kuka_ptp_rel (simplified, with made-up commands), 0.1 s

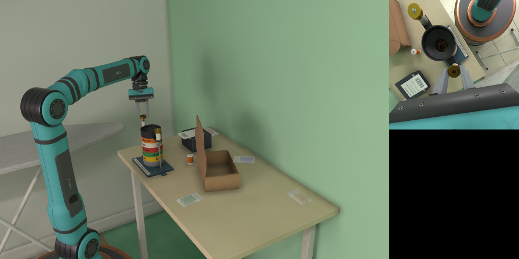R joints -27 -7 101 -9 98 -36, 502 182 222, -12 -23 -97, -89 47 0, 28. Camera -273 -1287 870, 54 74 -41, 80 -60 -3

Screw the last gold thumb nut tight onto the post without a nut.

PTP_REL {A1 -0.02, A2 -0.02, A3 0.26, A4 0.01, A5 -0.23, A6 0.06}
GRIP(20.0)
